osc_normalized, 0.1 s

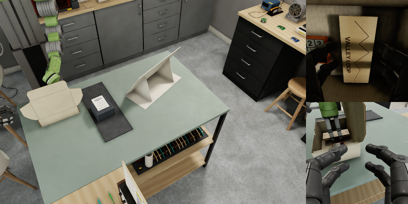R 596 -236 995, 30 89 -34, 95 -31 0, 30, tips 19 -23 147, 18 23 147, -18 23 147, -18 -23 146. L 571 44 894, 0 0 -100, 3 100 0, 68, tips 19 42 146, 18 -42 146, -18 -42 146, -18 42 146. Base. Camera 1736 39 2075, -57 34 -75, 50 86 1

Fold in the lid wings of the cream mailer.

[0.020, 0.064, 0.118, -0.011, -0.023, 0.042, 0.58, 0.000, 0.019, -0.006, 0.000, -0.017, -0.006, 0.000, -0.019, -0.006, 0.000, 0.019, -0.006, -0.001, 0.000, -0.024, -0.008, -0.041, 0.000, -0.10, 0.000, 0.000, 0.000, 0.000, 0.000, 0.000, 0.000, 0.000, 0.000, 0.000, 0.000, 0.000, 0.000, 0.000, 0.000]
